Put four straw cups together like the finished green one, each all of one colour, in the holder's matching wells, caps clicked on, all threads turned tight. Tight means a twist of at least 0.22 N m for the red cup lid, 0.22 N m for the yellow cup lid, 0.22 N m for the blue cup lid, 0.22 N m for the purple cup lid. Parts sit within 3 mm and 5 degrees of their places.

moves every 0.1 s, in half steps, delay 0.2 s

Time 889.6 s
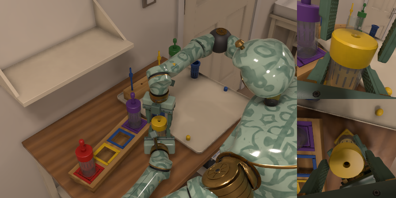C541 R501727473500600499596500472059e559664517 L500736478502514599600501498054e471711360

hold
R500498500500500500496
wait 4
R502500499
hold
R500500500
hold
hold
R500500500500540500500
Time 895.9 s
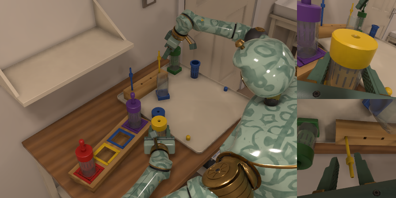C541 R512718574462591518456499410030e600678541 L500736478501514599600501498054e471711360

hold
hold
R483502507
R466504513502498499500
R463504515
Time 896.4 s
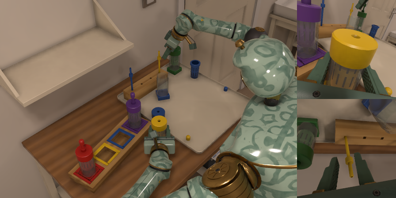C541 R511718574461590518456499410030e598678540 L500736478501514599600501498054e471711360

R471502513
R480502510
R489500506
hold
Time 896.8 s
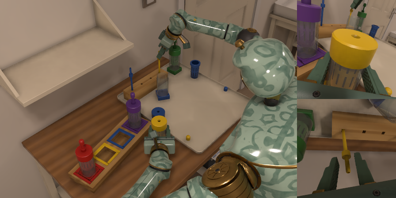C541 R504719577462591518457500410030e590678538 L500736478502514599600501498054e471711360

R500498500
R500500500500500500470
hold
hold
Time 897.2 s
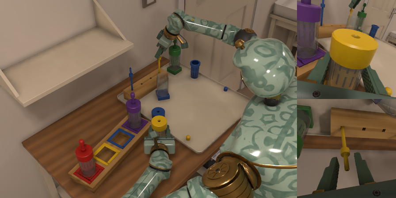C541 R503719577462591518457500410030e589678538 L500736478502514599600501498054e471711360

hold
R500494500
R500474500
R502452499
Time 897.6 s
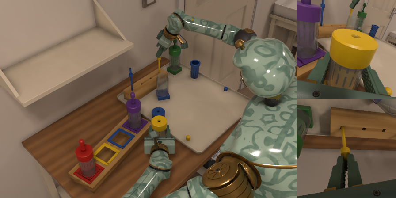C541 R503719577462591518457500410007e589677538 L500736478502514599600501498054e471711360

R502440499
R502444499
R506460495
R511472492500498500500
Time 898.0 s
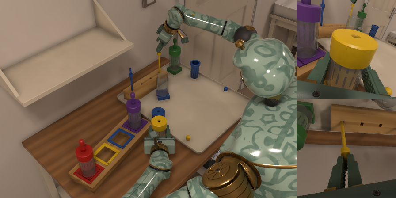C541 R503709577462591518457500410007e588672537 L500736478502514599600501498054e471711360

R509460491500494500500
R502438483500490500500
R498426461500484500500
R496426437500480500500
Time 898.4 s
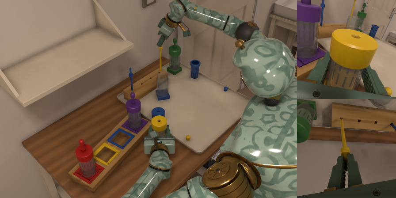C541 R504700576461591517460500409007e589667537 L500736478502514599600501498054e471711360

R498442418500478500500
R497460403499476498500
R495474395499474498500
R495484390500472500500
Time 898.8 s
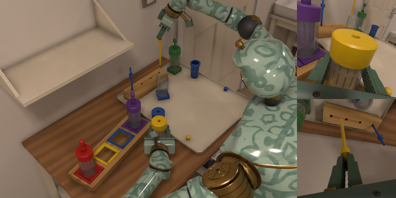C541 R503687561459590512473501404007e592661537 L500736478502514599600501498054e471711360

R495488390500470500500
R495490390497468499500
R495488390497468499500
R496488389498470501500
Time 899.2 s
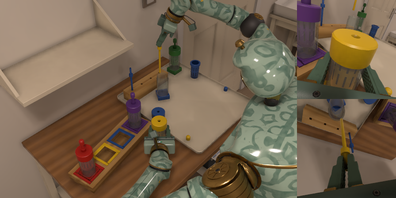C541 R502683538458591504494501400007e592660537 L500736478502514599600501498054e471711360

R496488389500470500500
R496490389499470498500
R496490389497470499500
R496488389498472501500
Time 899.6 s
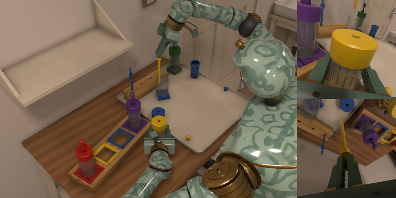C541 R501680515458591494516501401007e587659535 L500736478502514599600501498054e471711360

R496490392500474500500
R496492392500474500500
R497502395498476501500e461492477
R499514403498480501500e461500477
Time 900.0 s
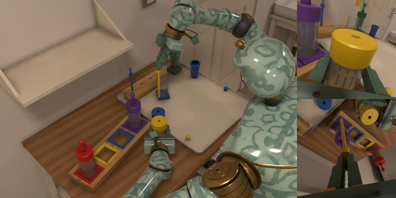C541 R500678492461591486536501407007e578657531 L500736478502514599600501498054e471711360

R498530431498486501500
R498536458498490501500
R501526481499494498500
hold
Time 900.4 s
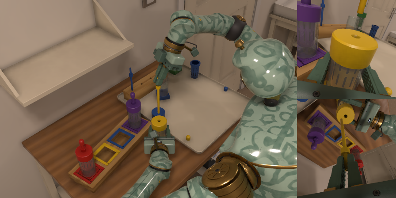C541 R500683474462591480548500412007e572660527 L500736478502514599600500498054e471711360

hold
hold
hold
hold
R500500500
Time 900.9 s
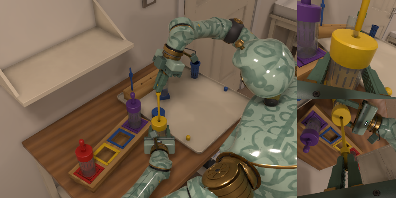C541 R500685473463591479549500413007e572660527 L500736478502514599600501498054e471711360

R501500502
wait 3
R502502499
R501506497
R501512497
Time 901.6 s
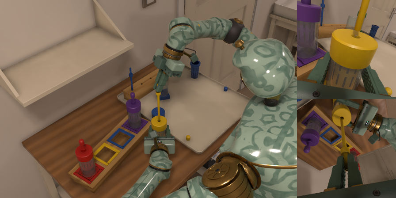C541 R500685473463591479549500413007e572660527 L500736478502514599600501498054e471711360

R500520500
R501530502
R500544500
R500566500
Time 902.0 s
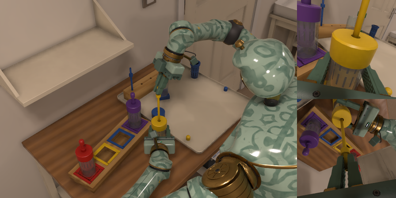C541 R500689473463591479549500413007e572663528 L500736478502514599600501498054e471711360

R500586500
R500594500
R500590500
R502568499
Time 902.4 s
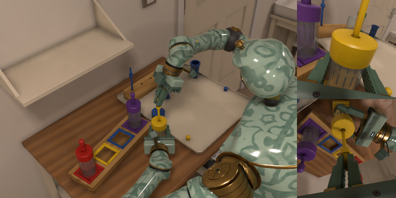C541 R500707473463591479549500413007e573674530 L500736478502514599600501498054e471711360

R502546499
R500524500
hold
hold
